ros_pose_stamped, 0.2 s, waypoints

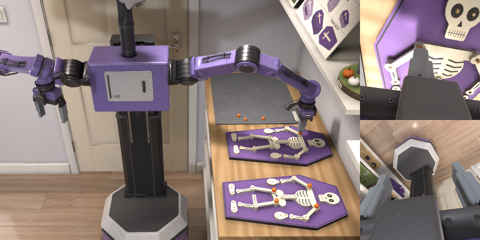R 343 -268 286, 0 0 -100, -38 -93 0, 94. L 144 760 61, 0 0 -100, 100 0 0, 0. Base. Camera 1558 216 1146, -81 0 -59, 0 100 -1
right_pose: {position: {x: 0.3431, y: -0.2676, z: 0.2863}, orientation: {x: 0.981, y: -0.193, z: 0.001, w: 0.000}}
right_gripper: {position: 0.0940}
left_pose: {position: {x: 0.1441, y: 0.7604, z: 0.0608}, orientation: {x: -0.708, y: -0.706, z: -0.001, w: 0.001}}
left_gripper: {position: 0.0000}
base: {forward: 0.0000, left: 0.0000, turn_left: 0.000}

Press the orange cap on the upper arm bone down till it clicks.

right_pose: {position: {x: 0.3431, y: -0.2675, z: 0.2863}, orientation: {x: 0.981, y: -0.193, z: 0.001, w: 0.000}}
left_pose: {position: {x: 0.1442, y: 0.7605, z: 0.0576}, orientation: {x: -0.707, y: -0.707, z: -0.001, w: 0.001}}
left_gripper: {position: 0.0004}
